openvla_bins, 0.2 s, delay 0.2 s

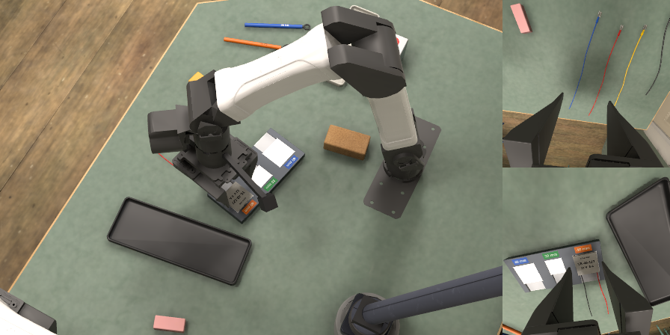R -25 41 1422, 2 43 90, -66 69 -31, 52. L -308 291 1217, 6 44 90, -48 80 -36, 75. Camera 2137, -2 -43 -90

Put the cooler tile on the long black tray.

128 128 128 128 128 128 177 128 128 128 128 128 128 255
